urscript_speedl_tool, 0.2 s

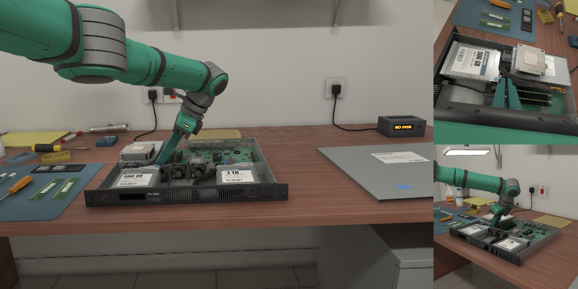R -167 318 871, -54 84 7, -1 -10 100, 6. Camera 1126, -1 30 95, 100 3 0

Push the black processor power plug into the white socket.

speedl(in_tool([0.008, 0.003, -0.032, 0.03, 0.01, 0.02]), a=5)
rq_move(214)
